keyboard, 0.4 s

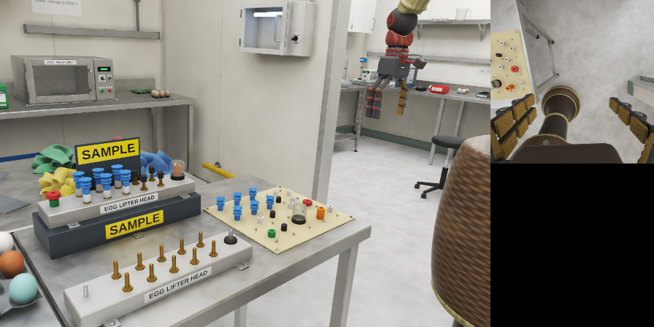R 447 201 1163, 0 100 -1, 80 1 60, 132. Base. Camera 1319, 1 31 95, 100 -5 0

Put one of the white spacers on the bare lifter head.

> a9 r1 s6 B 7 71 0.0
